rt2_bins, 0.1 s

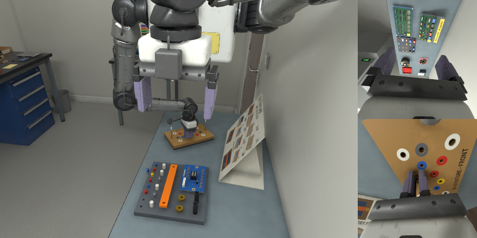R -141 -41 43, 0 0 -100, -82 -57 0, 11. L 609 89 606, 0 0 -100, 0 100 0, 94. Base. Camera 948 179 779, -84 -21 -50, -24 97 0

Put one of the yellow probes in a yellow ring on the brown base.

0 128 128 128 128 128 128 186 128 128 128 128 128 128 0 128 128 128
